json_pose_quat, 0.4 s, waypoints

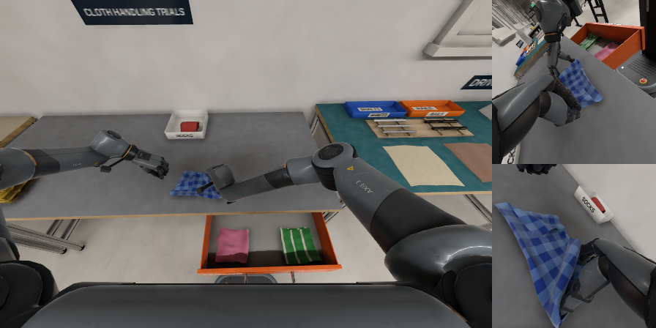R 529 141 816, -1 -1 -100, 91 42 -1, 96, tips 17 -13 122, 29 106 123, 6 107 124, -18 107 121. L 529 377 884, 2 0 -100, 0 100 0, 0, tips 16 -42 123, 24 -52 125, 6 -51 125, -13 -51 121. Base. Head 0 52. Camera 124 0 1484, 62 0 -79, 0 -100 0
{"right": {"position": [0.529, 0.141, 0.816], "rotation": [0.002, -0.536, -0.844, 0.005], "gripper": 0.096, "thumb": [0.017, -0.013, 0.122], "index": [0.029, 0.106, 0.123], "middle": [0.006, 0.107, 0.124], "ring": [-0.018, 0.107, 0.121]}, "left": {"position": [0.529, 0.377, 0.884], "rotation": [0.011, -0.002, 1.000, -0.002], "gripper": 0.000, "thumb": [0.016, -0.042, 0.123], "index": [0.024, -0.052, 0.125], "middle": [0.006, -0.051, 0.125], "ring": [-0.013, -0.051, 0.121]}, "base": [0.000, 0.000, 0.000], "head": [-0.002, 0.908]}

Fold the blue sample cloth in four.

{"right": {"position": [0.528, 0.140, 0.812], "rotation": [0.008, -0.536, -0.844, 0.011], "middle": [0.006, 0.105, 0.125]}, "left": {"position": [0.526, 0.357, 0.881], "rotation": [0.011, 0.037, 0.999, -0.003], "thumb": [0.016, -0.045, 0.122], "index": [0.024, -0.051, 0.125], "middle": [0.006, -0.050, 0.124]}, "head": [0.000, 0.908]}
